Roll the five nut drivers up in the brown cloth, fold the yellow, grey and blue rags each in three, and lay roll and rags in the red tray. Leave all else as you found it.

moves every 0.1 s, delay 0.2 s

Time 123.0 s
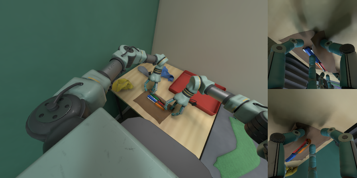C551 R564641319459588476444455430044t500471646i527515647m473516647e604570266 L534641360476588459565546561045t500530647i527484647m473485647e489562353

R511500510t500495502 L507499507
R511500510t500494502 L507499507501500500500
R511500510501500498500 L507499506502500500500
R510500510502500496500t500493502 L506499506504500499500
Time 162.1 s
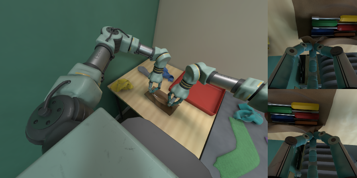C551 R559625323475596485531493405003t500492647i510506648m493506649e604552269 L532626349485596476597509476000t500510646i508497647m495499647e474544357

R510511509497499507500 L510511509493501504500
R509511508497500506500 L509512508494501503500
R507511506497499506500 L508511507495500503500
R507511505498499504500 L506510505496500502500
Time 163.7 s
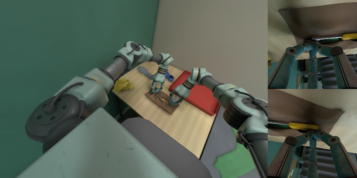C551 R567638331458587475535490407003t500492647i510506648m493506649e589566277 L540638357475588460595514472000t500510645i508497647m495499647e496557351

L499499498
R499498496
R499498495
L499499498
hold
R499498497
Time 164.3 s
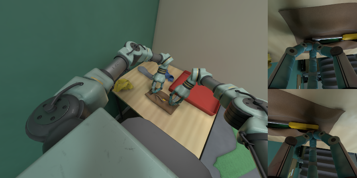C551 R567638330458587475535490407003t500492647i510506648m493506649e589566277 L540638357475588460595514472000t500510645i508497647m495499647e496557351

hold
hold
hold
hold
R500499498 L500499499
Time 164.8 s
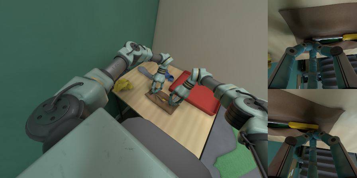C551 R567638330458587475535490407003t500492647i510506648m493506649e590566276 L539638357475588460595514472000t500510645i508497647m495499647e496557351

R501500498 L501500499
R501501499 L502501500
R502502499 L502502500
R502502499 L502502500
R502501499 L501502500
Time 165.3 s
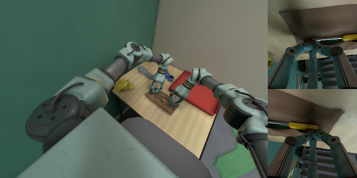C551 R567638331458587475534490407003t500492647i510506648m493506649e589566277 L540639357475588459595514472000t500510645i508497647m495499647e497558351

hold
R500500498
hold
hold
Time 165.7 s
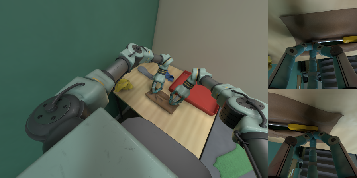C551 R568639332458587475534490407003t500492647i509506648m493506649e587567278 L541640358475588459595514472000t500510645i508497647m495499647e498559350

R499500496
hold
hold
hold
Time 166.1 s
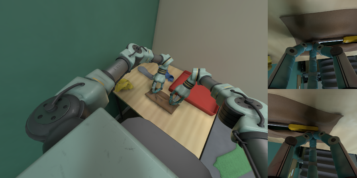C551 R568639332458587475534490407003t500492647i509506648m493506649e586567278 L541640358475588459595514472000t500510645i508497647m495499647e498559350

hold
Rt500510494i487492491m514490490 Lt500480487i471515476m530516473
Rt500500497i496497495m503496494 Lt500493494i486507488m514506487
Rt500489499i507503498m492503497 Lt500508500i505496498m493494497
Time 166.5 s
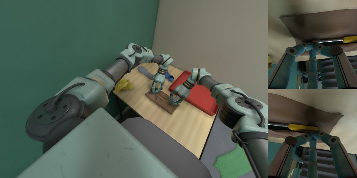C551 R568639332458587475534490407003t500492647i509506648m493506649e586567278 L541640358475588460595514472000t500510645i508497647m495499647e498559350

Rt500485500i511506500m488506499 Lt500513501i512492500m485490499
Rt500485501i513507501m487507501 Lt500515504i514491502m483488501
Rt500493500i511506501m492505501 Lt500509502i511493502m487492502
Rt500498500i509504501m497502500 Lt500502501i504497501m495497501
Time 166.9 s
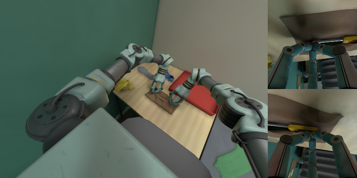C551 R568639332458587475535490407014t500484646i512507645m488507645e586567278 L541640358475588459595514472010t500515645i511494644m491495644e498559350

Rt500501500i503501500 L500498498m500500501
Ri499500500m501499500 Li499501500m501501500
Rt500504499i493496498m505497498
Rt500507497i489494496m510494496
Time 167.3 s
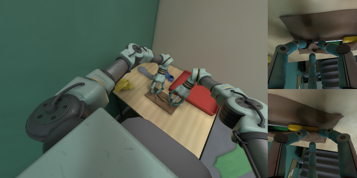C551 R568639332458587475535490407033t500477646i523513647m480512646e586567278 L541640358475588459595514472032t500523647i521488647m479488647e498559350

Rt500508497i489494496m510494496
Rt500504499i495497498m505497498
Rt500500501i500500501m500500501
Ri502501502m498501502
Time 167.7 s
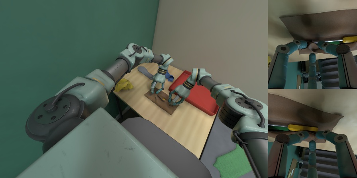C551 R568639332458587475535490407016t500483644i514508644m488507643e586567278 L541640358475588459595514472030t500523647i520489647m480489646e498559350

Rt500498501i503502502m497502502
Rt500499501 L499498497
Ri502501501m498501501
hold
L500498498
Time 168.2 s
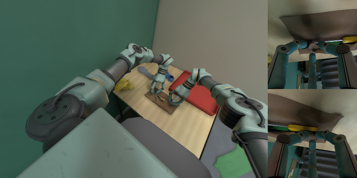C551 R568639332458587475535490407017t500482645i515509645m487508645e586567278 L541640358475588459595514472030t500523647i520489647m480489646e498559350

hold
hold
Ri501500501m499501501 L499498498
hold
hold
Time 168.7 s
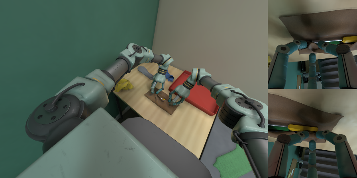C551 R568639332458587475535490407019t500482646i516509646m486508645e586567278 L541640358475588459595514472030t500523647i520489647m480489646e498559350

hold
hold
R500495496502500498500 L499494499502500499500
R500490495503501495500 L499489500505499497500
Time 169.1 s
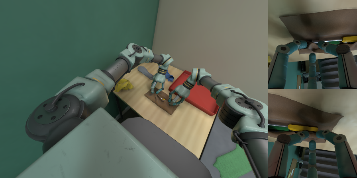C551 R568639332458587475535490407020t500482646i516509646m485509646e586567278 L541640358475588459595514472030t500523647i520489647m480489646e498559350

R502483493505503491500 L498481502509497495500
R504479491506506488500t500496500i503502500m495502500 L496478503512495494500
R506481489506510488500t500495500m495503500 L493480505512491494500
R507485488504514489500i503502500 L490485506511487496500
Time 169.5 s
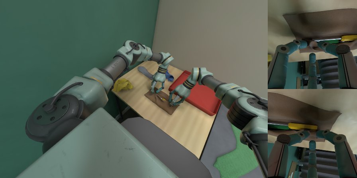C551 R568637331463590478533491406020t500482646i517509646m485509646e592564275 L541637359478591464596513474030t500523647i520489647m480489646e494555352

R509490487502516491500 L488490508510484497500
R510492487501517491500 L488491509509483498500
R510492487501517491500 L488492509509482498500
R510492487501518491500 L488492508508482499500
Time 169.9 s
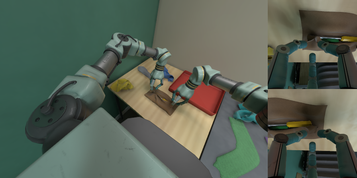C551 R571631328474596488517492402029t500477646i520511646m481512646e603556269 L538632362488596475599510489030t500523647i520489647m480489646e482549356

R510492487501518491500 L488491507509483499500
R510493486501517491500 L488491507509483499500
R510492486501517491500 L489492507509483498500
R510492487502517491500 L489492508509483498500
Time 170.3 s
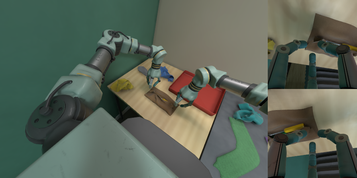C551 R575629324483598494494493400030t500477646i520511647m480512646e609552263 L534629366494598484599508512030t500523647i520489647m480489646e473547357

R509492488502517491500 L489492508508484499500
R509493489501516492500 L489492507508485499500
R507494490500512493500 L491494505506488499500
R505496492500509495500 L494495503505491499500
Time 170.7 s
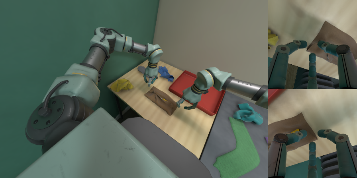C551 R579627320494600499473497404030t500477646i520511647m480512646e613547260 L530627369499600494594503533030t500523647i520489647m480489646e466544357

L497497502
R501498497 L499498500
hold
hold
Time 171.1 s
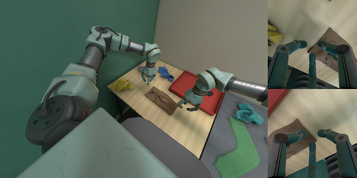C551 R581626318500600500461500408030t500477646i520511647m480512646e614545259 L528625372500600500589500545030t500523647i520489647m480489646e462543357

hold
hold
R500499499
R500499500
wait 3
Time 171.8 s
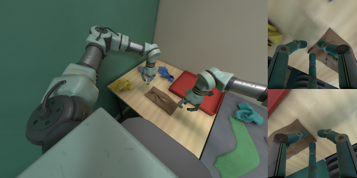C551 R581625318500600500461500408030t500477646i520511647m480512646e614545259 L527625372500600500589500545030t500523647i520489647m480489646e462543357

R503498495500501500500
R506498491500502500500
R511496484500504500500
R515496478500506500500
R519495473501508500500
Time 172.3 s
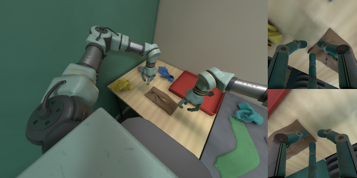C551 R582625317500600499460500408030t500477646i520511647m480512646e614545258 L527625372500600500589500545030t500523647i520489647m480489646e462543357

R521495471500508500500
R521495472500508500500
R518495475500507500500
R514496480500506500500
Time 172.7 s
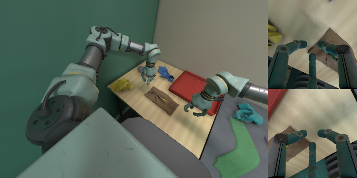C551 R588624309500600500452500412030t500477646i520511647m480512646e621544250 L528625372500600500589500545030t500523647i520489647m480489646e462543357

R510497486
R505498492
hold
hold
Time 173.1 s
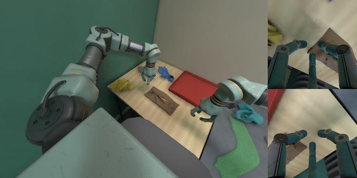C551 R594623302500600500446500416030t500477646i520511647m480512646e625543242 L527625372500600500589500545030t500523647i520489647m480489646e462543358

hold
L501499496501497501500
L502499492501493502500e510496499
L504500488501488504500e516497499
R500499498 L506501485501484505500
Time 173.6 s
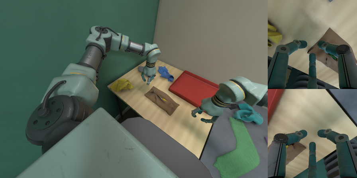C551 R595623301500600500446500416030t500477646i520511647m480512646e626543241 L527626372500600501589500546030t500523647i520489647m480489646e462543357

L507501482501482505500
L508502481501481505500
L507502481501481506500
L507502481500480506500
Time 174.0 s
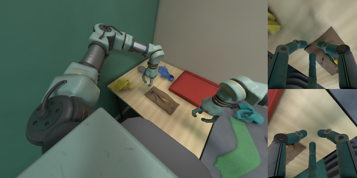C551 R595622301500600500446500416030t500477646i520511647m480512646e626542241 L529625367494600501579504561030t500523647i520489647m480489646e467541357

L507502481501480506500
L507502481501480506500
L507502481501481506500
L507502481501481506500
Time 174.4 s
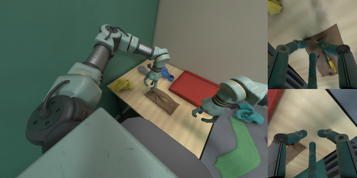C551 R595622301500600500446500416030t500477646i520511647m480512646e626542241 L532627361487599500562508578030t500523647i520489647m480489646e473542357

L507502481501481506500
L507503482501481506500
L506505484500483505500
L505507486500486504500
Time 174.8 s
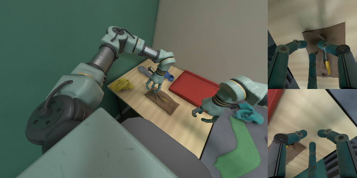C551 R594622301500600500446500416030t500477646i520511647m480512646e626542241 L534628354480598497540511591030t500523647i520489647m480489646e480544356

L504510490500491502500
L503512494501495501500
L502514496
L501514498
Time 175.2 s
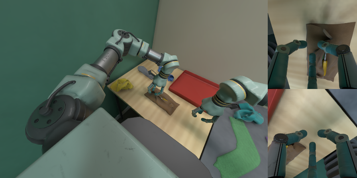C551 R594622301500600500446500416030t500477646i520511647m480512646e626542241 L536630349475597493522513597030t500523647i520489647m480489646e485546355

L502514499
L504512500
L507507502
L509502503
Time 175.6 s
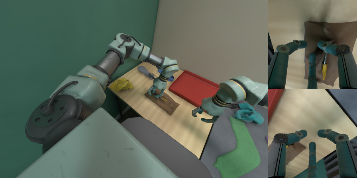C551 R594622301500600500446500416030t500477646i520511647m480512646e626542241 L537636349475597493520512597030t500523647i520489647m480489646e487550354

L511499503
L512498500
L512499496
L512499492500500500500
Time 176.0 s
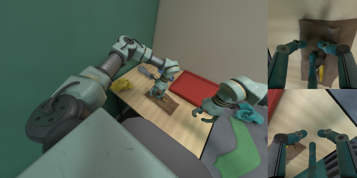C551 R594622301500600500446500416030t500477646i520511647m480512646e626542241 L540638350475597493521512597030t500523647i520489647m480489646e490552353

L511499489
L511498488
L511498489
L511498489
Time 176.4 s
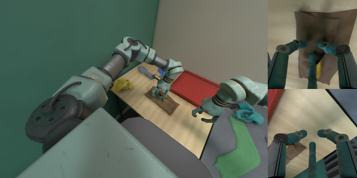C551 R594622301500600500446500416030t500477646i520511647m480512646e626542241 L545638348475597493521512597030t500523647i520489647m480489646e495553352

L511499488
L510499488
L510499489
L508499491
